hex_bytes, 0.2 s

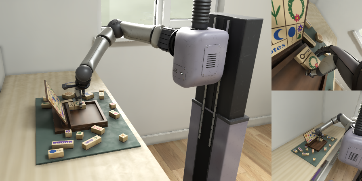R -255 530 1156, 0 100 0, -34 0 94, 59, tips 12 4 105, 20 75 106, 5 75 105, -8 34 53. Base. Camera 580, 1 37 93, 100 -3 0

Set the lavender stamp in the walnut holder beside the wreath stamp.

8087A47548017FF7E35DB80584F8008017AE80180179C80080080080F800800800
